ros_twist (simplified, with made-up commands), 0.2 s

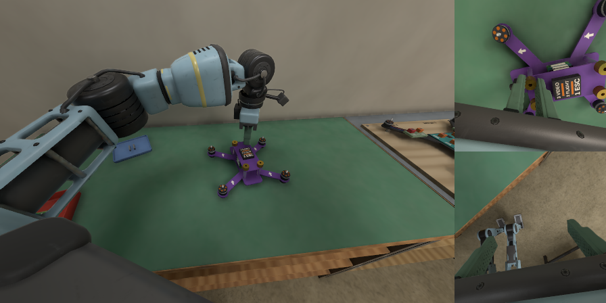R 366 -339 205, 0 0 -100, 0 -100 0, 110. L 604 91 75, -1 -1 -100, -99 -14 1, 17. Base. Head 19 44. Camera 216 27 387, 68 24 -69, 33 -95 0

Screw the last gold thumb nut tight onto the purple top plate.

right_twist: {linear: {x: 0.000, y: 0.000, z: 0.000}, angular: {x: 0.00, y: 0.00, z: 0.00}}
right_gripper: {position: 0.110}
left_twist: {linear: {x: 0.000, y: 0.000, z: 0.000}, angular: {x: 0.00, y: 0.00, z: -2.15}}
left_gripper: {position: 0.013}
cmd_vel: {linear: {x: 0.000, y: 0.000}, angular: {z: 0.00}}
head: {pan: 0.00, tilt: 0.00}
